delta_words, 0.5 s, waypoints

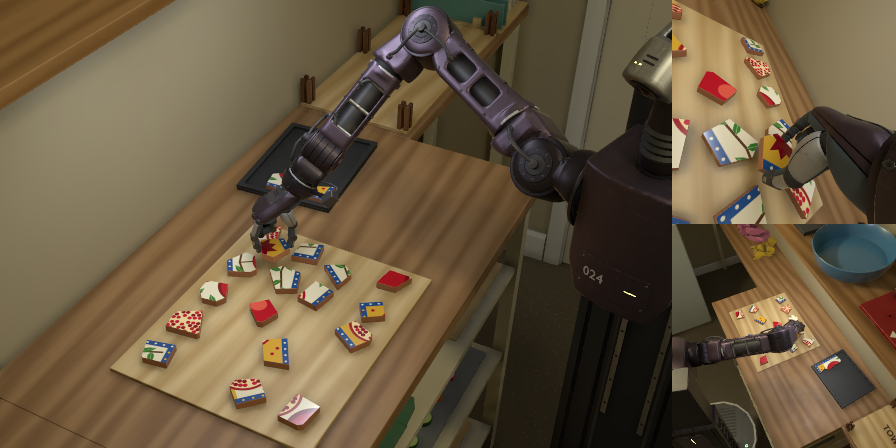R -107 1081 1364, 0 100 0, -97 0 -25, 30, tips 13 9 105, 12 65 105, 5 38 53, -9 36 47, -18 35 43. Base. Camera 1138, 0 60 80, 100 -1 0

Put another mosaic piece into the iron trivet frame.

R right 73 down 2 away 196 cw 34 close 15t501513499i501488499m500500500r500500500l501499501 B500500500
